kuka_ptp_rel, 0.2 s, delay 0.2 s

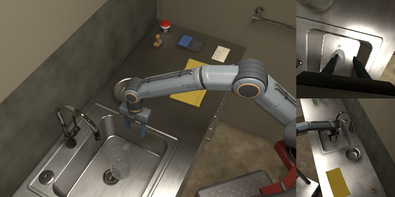R joints -60 43 75 5 61 -83, 370 625 1011, -6 6 -100, -65 -76 0, 60. Torso joints 686. Camera -323 758 2158, 59 -17 -79, -29 -96 -2

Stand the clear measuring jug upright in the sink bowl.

END
